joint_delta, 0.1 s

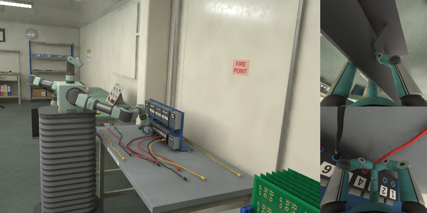R joints 72 36 -79 94 80 -89 -10, 618 -184 39, 44 2 -90, -10 99 -2, 2, tips 0 -10 132, 6 7 130, -5 5 132. L joints 78 147 -106 112 -122 68 -136, -68 678 51, -1 25 -97, 3 -97 -25, 0, tips 0 7 146, 5 -6 146, -4 -6 145. Torso joints 373. Base. Camera -179 -2113 650, 40 90 -18, 91 -40 6

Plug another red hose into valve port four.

R502488502475496505487508t500517486i483487483m521486477 L496500506505499504504557t500463468i460527451m538526454 B500500500
